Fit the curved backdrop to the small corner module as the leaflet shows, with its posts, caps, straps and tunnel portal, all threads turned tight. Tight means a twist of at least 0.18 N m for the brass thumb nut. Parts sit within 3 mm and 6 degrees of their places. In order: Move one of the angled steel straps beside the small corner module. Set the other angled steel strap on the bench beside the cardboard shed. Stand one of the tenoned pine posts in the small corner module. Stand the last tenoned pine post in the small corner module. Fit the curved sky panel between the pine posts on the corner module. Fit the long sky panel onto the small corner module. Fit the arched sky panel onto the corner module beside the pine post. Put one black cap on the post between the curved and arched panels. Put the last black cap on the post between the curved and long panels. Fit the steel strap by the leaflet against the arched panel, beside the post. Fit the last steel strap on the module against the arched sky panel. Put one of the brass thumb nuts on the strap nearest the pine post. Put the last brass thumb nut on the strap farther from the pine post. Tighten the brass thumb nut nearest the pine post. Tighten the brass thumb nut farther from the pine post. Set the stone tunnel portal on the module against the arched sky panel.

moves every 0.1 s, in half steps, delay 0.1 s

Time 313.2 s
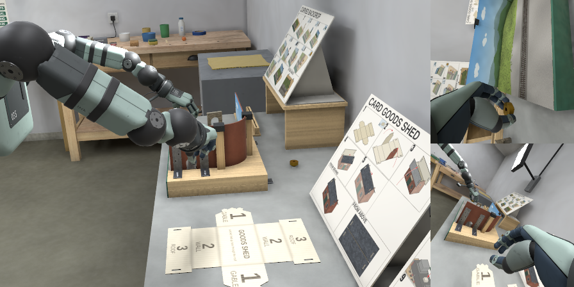C520 R484597498491589544550466579012t513527604i520551605m505552605r492534555e423526437 L471623650526590535411508545019t512478604i520445605m505447606r492464547e372555654

L512460398
L512458398
L512460398
L513460395
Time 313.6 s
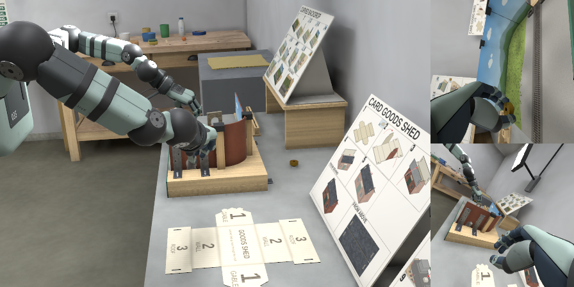C520 R484597498491589544550466579012t513527604i520551605m505552605r492534555e423526437 L474614627526590535411508545019t512478604i520445605m505447606r492464547e380550652

L512460398
L511458400
L512458398e571462458
L512460398
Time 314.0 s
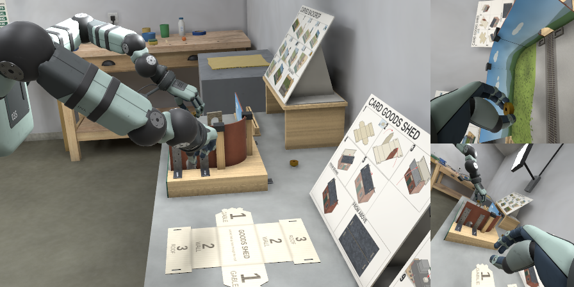C520 R484597498491589544550466579012t513527604i520551605m505552605r492534555e423526437 L478605605526590535411508545019t512478604i520445605m505447606r492464547e395541645

L512460398
L512458398
L510458399
L510460399
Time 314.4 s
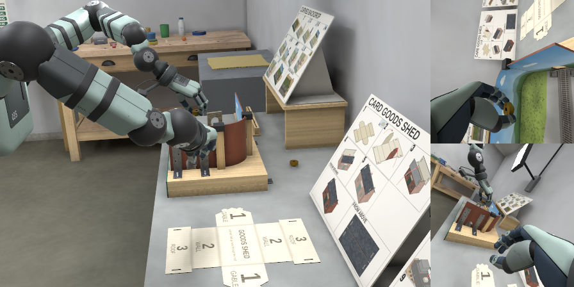C520 R484597498491589544550466579012t513527604i520551605m505552605r492534555e423526437 L481597583526590535411508545019t512478604i520445605m505447606r492464547e410530629

L512460398e552466411
L512468398e548476411
L511498405e546492412
L508532414e546512416
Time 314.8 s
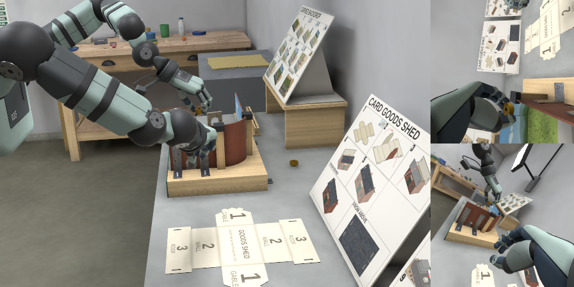C520 R484597498491589544550466579012t513527604i520551605m505552605r492534555e423526437 L484592561526590535411508545019t512478604i520445605m505447606r492464547e421524610

L506568446e539536443
L502594478e534554471
L498604496e528562489
L497598503
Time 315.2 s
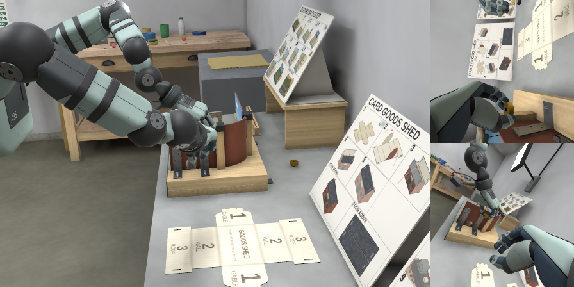C520 R484597498491589544550466579012t513527604i520551605m505552605r492534555e423526437 L485611553525590535411508545019t512478604i520445605m505447606r492464547e428534601

L497572503
L496546502
L496526500
L496514502
